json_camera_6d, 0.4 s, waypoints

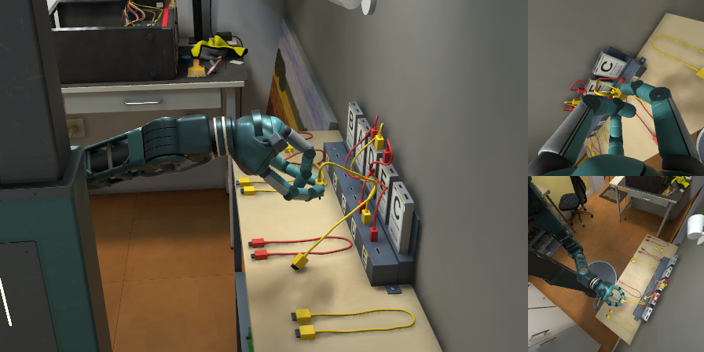R 85 6 1024, 82 47 34, -57 75 34, 21, tips 0 22 125, 15 8 150, -16 9 151. Base. Camera 688, 0 -88 -48
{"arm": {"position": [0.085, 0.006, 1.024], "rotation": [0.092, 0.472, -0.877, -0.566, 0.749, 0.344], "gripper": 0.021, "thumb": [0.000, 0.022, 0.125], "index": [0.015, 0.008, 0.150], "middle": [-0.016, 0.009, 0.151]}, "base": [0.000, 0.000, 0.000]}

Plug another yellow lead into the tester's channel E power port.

{"arm": {"position": [0.155, 0.061, 1.064], "rotation": [0.092, 0.480, -0.872, -0.567, 0.745, 0.350], "gripper": 0.007, "thumb": [0.000, 0.022, 0.124], "index": [-0.007, -0.003, 0.136], "middle": [0.006, -0.004, 0.138]}, "base": [0.000, 0.000, 0.000]}
